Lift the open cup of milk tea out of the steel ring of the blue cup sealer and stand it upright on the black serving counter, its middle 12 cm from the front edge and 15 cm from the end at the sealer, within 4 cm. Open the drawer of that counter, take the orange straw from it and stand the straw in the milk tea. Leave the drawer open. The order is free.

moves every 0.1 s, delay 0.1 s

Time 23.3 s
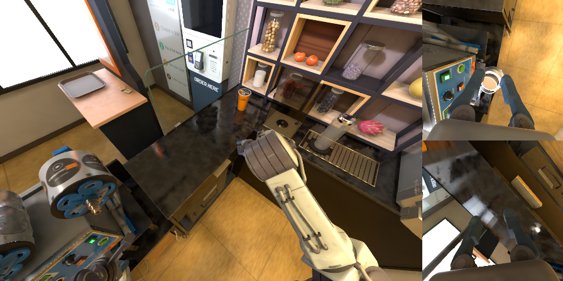C551 R535653359476578557516561423035e531563291 L432640249487594530566531432026e418557189

R485568502523489500500 L470534492511477498500
R485567496523489500500 L471533491512477498500
R486566488524489500500 L474532490512477497500
R487563480523489500500 L475531490512477496500e487533476
R488557473522490500500 L477530488513478496500e489533474
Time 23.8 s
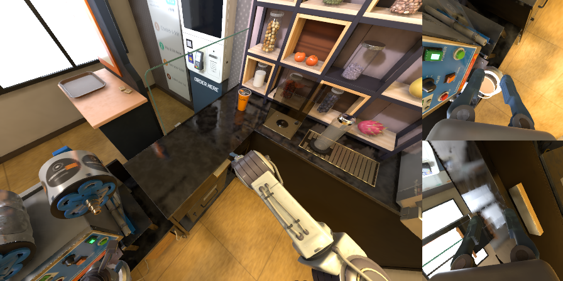C551 R530679360466559573527581448035e529588297 L421653246479590539584536460026e412568183

R490550469520492500500 L478529487513478496500e491532472
R492538471517494501500 L480528485513478496500
R495528476513495501500 L482527485513479495500
R497516485 L484525484514479495500
L485524482514480494500
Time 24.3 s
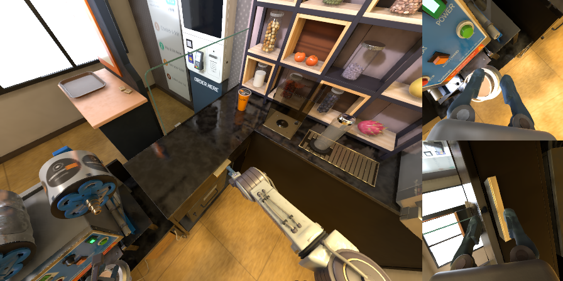C551 R526696349458540581530591471035e533610295 L413664241473584546594535492026e409580173

L486523481515480494500
R500501499 L488522480515480493500
L490521479515480493500
L491519477515481493500
L492517478515482494500
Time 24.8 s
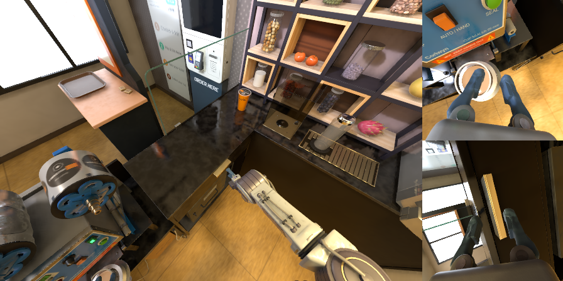C551 R526697348457538582530591473035e534613295 L409673234467577554594524524026e410589161

L493515479514484494500
L495512483512487495500
L496509487509490496500
L498506492
L499503496
